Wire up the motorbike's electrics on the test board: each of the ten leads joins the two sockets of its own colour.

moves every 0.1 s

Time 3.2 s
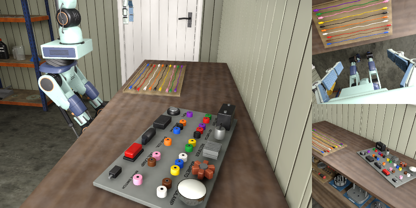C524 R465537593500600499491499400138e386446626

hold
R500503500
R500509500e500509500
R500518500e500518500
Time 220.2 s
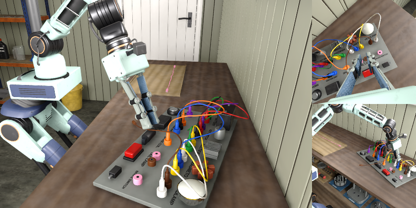C524 R497576391534591475440501420019e447494489

R495497533514513516500e517514512
R495500533515512516500e515517503
R495501533515512516500e513519497
R494501532515513515500e510519491
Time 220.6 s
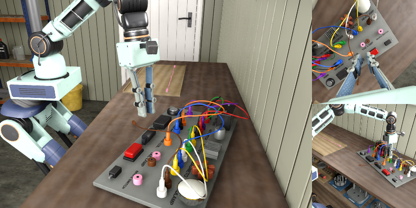C524 R495576403511599489427500431019e454500492

R494501532517513514500e507519484
R494502531518512513500e505520479
R494505532518512512500e505521478
R494509532518512511500
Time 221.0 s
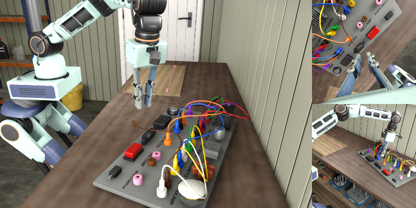C524 R493577419491598516414500449019e456508486

R494514532519513510500
R494520531519512509500
R493526529518511507500e500516483
R493530528516510506500e497509484
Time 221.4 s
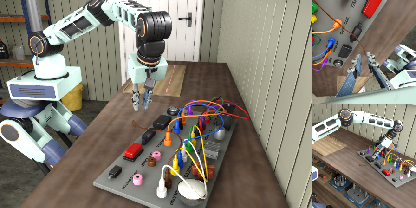C524 R490586432484589543406500465019e457516478

R494529523513508505500e497508487
R496525517510506503500
R497518511507504502500
R498511507504502501500
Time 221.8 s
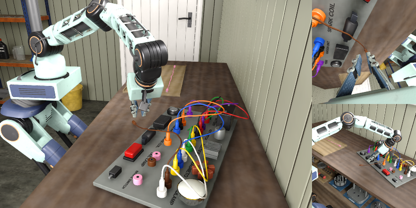C524 R488596438484581556404500472019e457519474

R499505503501501500500
hold
hold
R500502502
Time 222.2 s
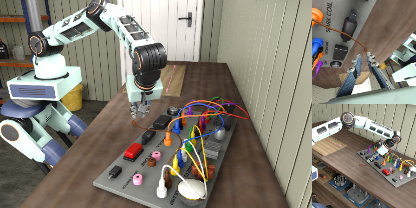C524 R488597439484581556404500473019e457520474

R498505506501499500500
R495509511501498500500
R493513516502497501500
R492515520502497501500
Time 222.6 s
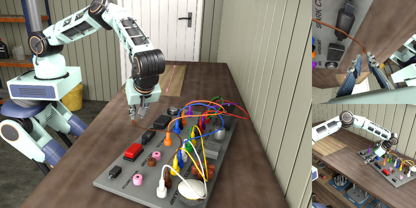C524 R485601444482580558405500470019e458519477

R492517521502497501500
R493516517502497501500
R495515511
R498512505500499500500
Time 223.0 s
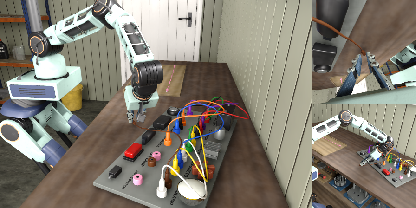C524 R483608451479578559406500467019e460519482

R500510501
R500508499
R500507498
hold
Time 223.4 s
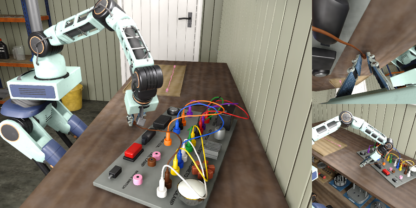C524 R483611450479578559406500466019e461520481

hold
R501502500500500500481
hold
hold
hold
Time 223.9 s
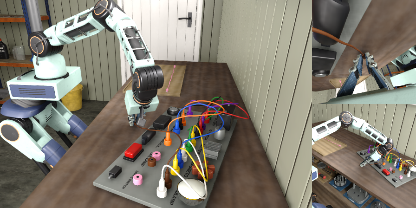C524 R483611450479578559406500466011e461521481

hold
hold
hold
hold
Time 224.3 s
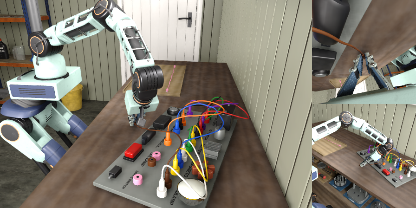C524 R483611450479578559406500466010e461521481

R500496499499500500500
R501489498497500499500
R502476497495499498500e498482513
R503466494492497497500
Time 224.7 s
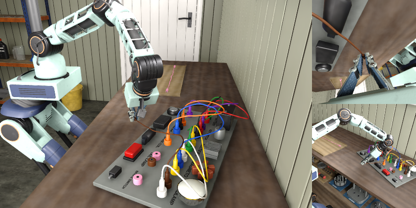C524 R483604449480582554406500465010e460516484

R505461489489492496500
R507459484486487494500
R508460483485484493500
R509463482484483491500
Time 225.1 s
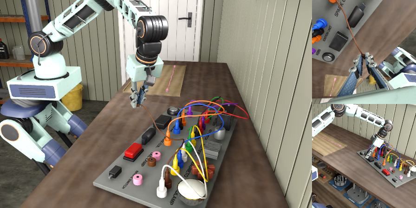C524 R487587443481593532415500447010e456503493

R509467479485482490500e488475522
R508472477486482489500e487477519
R508478474486482488500e485478514
R507483472487483487500e483479510
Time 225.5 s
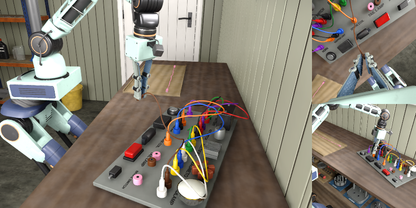C524 R490575432493599507432500426010e450493500

R508489470488483486500
R508494467489482485500
R507497465490482485500
R507498463491483484500
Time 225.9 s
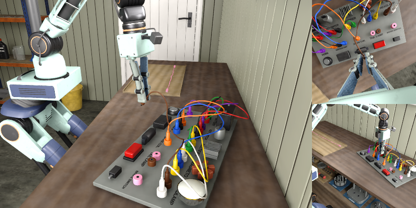C524 R493573417515599493455500411010e443486499

R507499463492483483500
R506500463493483483500
R505501462495483482500
R505504462496482482500e486507461
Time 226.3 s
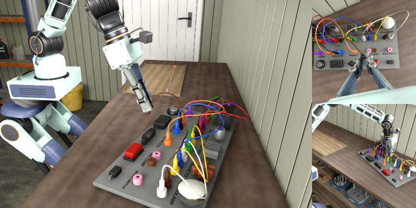C524 R496573401541591492479500402010e435484487

R504515465497483482500
R503528471498484482500
R501537479499487485500
R500539488500491489500
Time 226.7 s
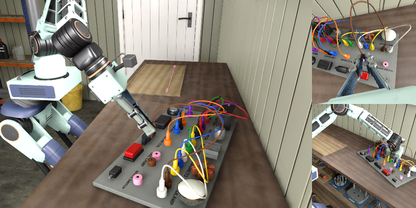C524 R497585390561579501502500400010e431492468

R500532496500495493500
R500524498
R500515500500499499500
R500511500
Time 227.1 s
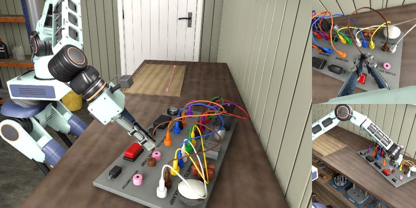C524 R497595389565576503505500400010e430498461

hold
R500501500
hold
hold
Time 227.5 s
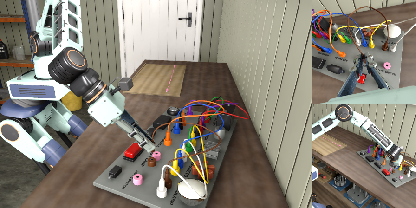C524 R497595389565576503505500400010e430499460

hold
hold
hold
R499503500
R498507500500500499500
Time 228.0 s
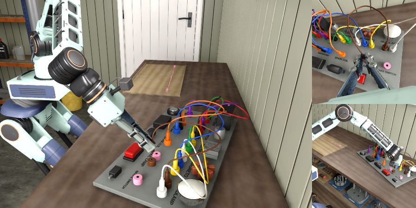C524 R497596389565576503505500400010e430499460

R498510500500500498500
R498511500
R499512500501500500500
R499512501501500501500
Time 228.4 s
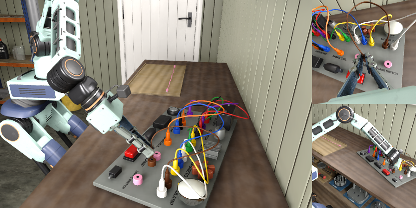C524 R496600389566575504505501400010e430501458

R499512501500500502500e506506500
R498516502501500503500
R497518503
R497520503501500504500
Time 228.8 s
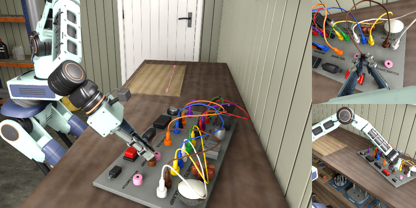C524 R496602389566575504505500400010e431502457

hold
hold
R497511502502500503500
R498506502502500502500
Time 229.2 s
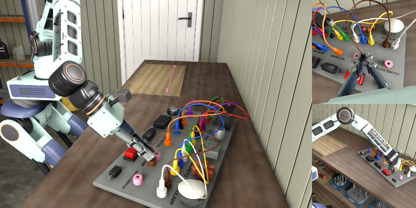C524 R496602389566575503505500400010e431502458

R498502501501500501500
R499497500501500500500
hold
hold
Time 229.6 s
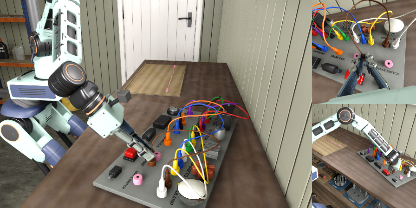C524 R496602389566575504505501400010e431502458

R499496500500500500510
R499496500500500500505
hold
hold
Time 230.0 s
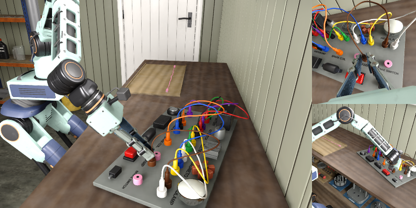C524 R496601389566575504505501400018e431501458

hold
hold
R499498500
R497494500
R493486501499499500500
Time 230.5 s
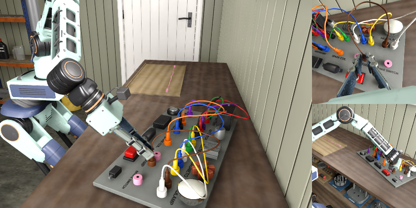C524 R496600389566575504505501400015e430501458

R489476502499499501500
R490467507499496504500
R495462515499492509500
R501463525499488513500
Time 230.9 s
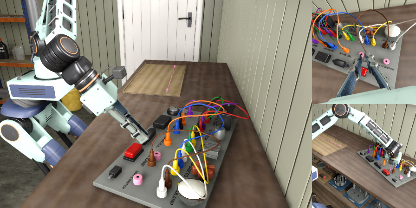C524 R492587392561579506511499401016e428493464

R506467533498486516500e514487528
R509476541497486516500e516488532
R511486549496486515500
R510494553496487514500
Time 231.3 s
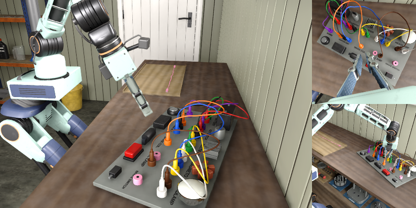C524 R495576409539591512531499405016e433487478

R510498555496488513500
R511500556495488513500
R511500556494488512500
R511500557494488512500e507493539
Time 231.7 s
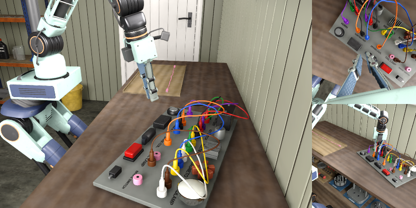C524 R499576434520598509547499412016e435481494

R510500556494488512500e507496538
R511500557494488512500e505498537
R510500557493488511500e504499535
R510500557492488510500e503500535
